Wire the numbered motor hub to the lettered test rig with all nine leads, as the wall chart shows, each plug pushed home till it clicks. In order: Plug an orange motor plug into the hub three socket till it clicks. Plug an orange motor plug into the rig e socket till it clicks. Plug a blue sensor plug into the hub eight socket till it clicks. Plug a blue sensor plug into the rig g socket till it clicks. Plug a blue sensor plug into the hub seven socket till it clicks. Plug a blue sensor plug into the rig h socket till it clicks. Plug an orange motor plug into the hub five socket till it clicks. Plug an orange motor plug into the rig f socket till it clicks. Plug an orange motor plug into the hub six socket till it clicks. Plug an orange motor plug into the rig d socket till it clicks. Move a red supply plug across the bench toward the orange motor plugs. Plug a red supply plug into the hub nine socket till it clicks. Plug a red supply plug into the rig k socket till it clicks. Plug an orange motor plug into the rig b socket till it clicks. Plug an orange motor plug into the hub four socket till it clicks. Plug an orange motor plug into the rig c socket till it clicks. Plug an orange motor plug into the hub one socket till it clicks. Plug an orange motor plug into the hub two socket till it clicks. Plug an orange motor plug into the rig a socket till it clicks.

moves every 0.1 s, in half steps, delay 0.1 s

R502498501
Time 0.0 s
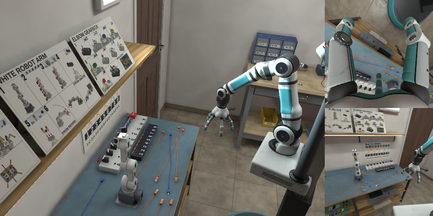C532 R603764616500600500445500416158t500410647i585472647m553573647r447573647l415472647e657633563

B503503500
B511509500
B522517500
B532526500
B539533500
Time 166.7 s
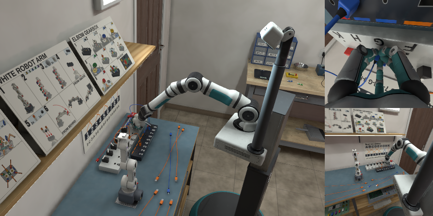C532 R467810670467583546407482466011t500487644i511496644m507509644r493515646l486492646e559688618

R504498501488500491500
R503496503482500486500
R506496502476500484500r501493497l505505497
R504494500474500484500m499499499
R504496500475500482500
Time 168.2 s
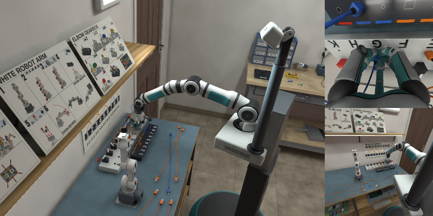C532 R468809670490598515404494471011t500487645i511496644m507510644r494515646l486492645e558700626

R504502501483498489500t500499500i501500500m500501500r499495499l502504499
R504502500490500494500m501501500l501504499
R507504498
Rt500502499i497501499m498497499r501493497l505505497
Rm498497499
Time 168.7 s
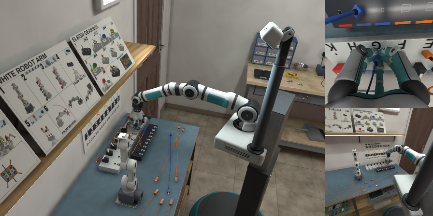C532 R469810669495600508404497471012t500487645i511496644m507510644r494515646l486492645e558706627

R502500501498500499500
Rt500499500i501500500m501501500r499495498l501504499
hold
hold
Rt500501500i499500500m499499500r500494498l503505499
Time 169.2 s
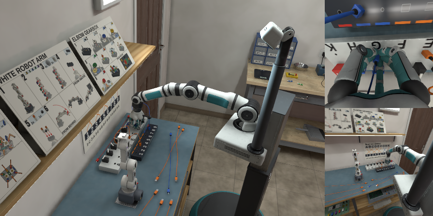C532 R468810670495600507404497471013t500486645i512496644m508511644r494515646l486492645e558707628

Rt500502499i497501498m498497498r501493497l505505497
hold
Rt500502499l504505497
Rt500499501i501500501m501501501r499496499l501504499
hold
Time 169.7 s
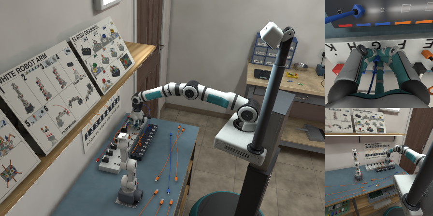C532 R468810670495600507404497471012t500486645i511496644m507510644r494515646l487492645e558707628

R504498500
R507500498t500502499i498501499m498498499r500493497l504505498
R507500498i497501498r501493497
R506500500l504505497
R502500505t500499500i501500500m501501500r499496499l501504499
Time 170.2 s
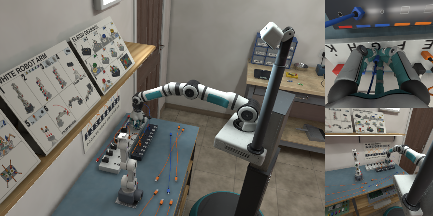C532 R469810669495600507404497471011t500487645i510496644m507510644r494515645l487492645e558706628

R500502504
R497502501
R499502497t500502499i498501499m498498499r500493498l504505498
R502502494i497501498r500493497
hold
